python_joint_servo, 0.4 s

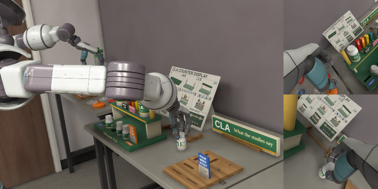R joints 115 60 -116 104 57 -36 46, 743 -295 81, 0 0 -100, 95 30 0, 26, tips 21 33 153, 34 79 155, 9 80 155. L joints 120 80 -88 126 76 -65 35, 615 336 331, 0 0 -100, -97 25 0, 48, tips 22 -23 153, 34 -92 155, 9 -92 154. Torso joints 481. Base. Camera -135 -1506 744, 47 83 -29, 85 -52 -10
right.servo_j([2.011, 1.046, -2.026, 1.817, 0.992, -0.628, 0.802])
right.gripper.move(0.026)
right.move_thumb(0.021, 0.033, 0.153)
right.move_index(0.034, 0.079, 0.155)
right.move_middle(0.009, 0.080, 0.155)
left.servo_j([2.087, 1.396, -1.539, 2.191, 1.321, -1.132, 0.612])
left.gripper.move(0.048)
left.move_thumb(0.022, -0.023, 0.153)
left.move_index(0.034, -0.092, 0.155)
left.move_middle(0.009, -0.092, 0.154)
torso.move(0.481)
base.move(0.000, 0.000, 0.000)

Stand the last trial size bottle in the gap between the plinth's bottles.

right.servo_j([2.048, 1.064, -2.012, 1.841, 1.042, -0.664, 0.765])
right.gripper.move(0.010)
right.move_thumb(0.022, 0.046, 0.150)
right.move_index(0.033, 0.074, 0.153)
right.move_middle(0.009, 0.075, 0.152)
left.servo_j([2.088, 1.397, -1.538, 2.192, 1.322, -1.132, 0.612])
left.gripper.move(0.049)
left.move_index(0.033, -0.093, 0.154)
left.move_middle(0.009, -0.093, 0.154)
